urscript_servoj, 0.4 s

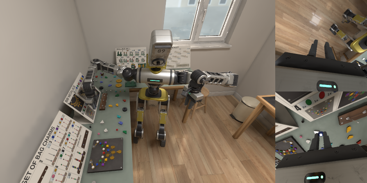R joints 60 107 -62 119 -83 85 100, 276 -462 147, 0 1 -100, -100 -6 0, 15. L joints 123 55 -90 115 120 -106 4, 340 215 317, 0 -1 -100, -87 -49 1, 24. Torso joints 380. Base. Camera 931 -14 877, -77 -11 -63, -14 99 -1
servoj([1.0478, 1.8737, -1.0821, 2.0782, -1.4409, 1.4863, 1.7440]) # right
rq_move(221) # right
servoj([2.1531, 0.9639, -1.5672, 2.0080, 2.0962, -1.8474, 0.0621]) # left
rq_move(199) # left
set_torso([0.380])
set_base([0.000, 0.000, 0.0000])

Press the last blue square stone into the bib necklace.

servoj([1.0484, 1.8762, -1.0833, 2.0797, -1.4407, 1.4831, 1.7433]) # right
rq_move(255) # right
servoj([2.1533, 0.9626, -1.5675, 2.0076, 2.0966, -1.8483, 0.0628]) # left
set_base([0.000, 0.000, 0.1808])
